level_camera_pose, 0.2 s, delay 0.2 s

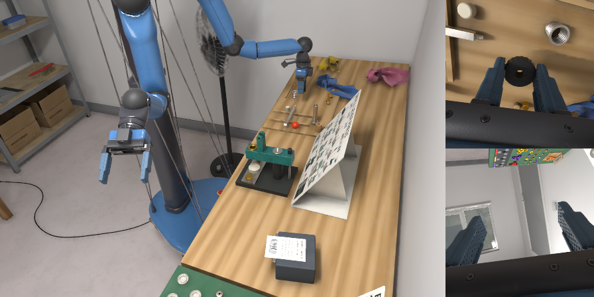R -297 550 619, -6 42 -90, 100 0 -7, 94. L 308 848 1512, 0 100 1, 37 -1 93, 38. Base. Camera 1717, -6 61 79, 100 10 0
R426637405494542410600500493094 L577712628500600501537499593038 B500500500

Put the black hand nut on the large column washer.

L567706600499600500535500594028
